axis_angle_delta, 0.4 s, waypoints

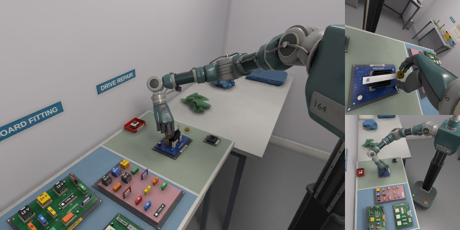R 376 -450 102, 1 0 -100, -15 99 -1, 32, tips 15 23 124, 23 70 125, 6 70 125, -10 40 66, -22 39 60. Base. Camera 542 304 681, -21 -82 -53, -97 24 1

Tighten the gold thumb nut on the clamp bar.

position: -0.1 0.0 0.1; rotation: 0.00 0.05 1.00 10.8; gripper: 3.2; thumb: 0.0 0.0 0.0; index: 0.0 -0.1 0.0; middle: 0.0 0.0 0.0; little: 0.1 0.0 -0.1
base: 0.0 0.0 0.0
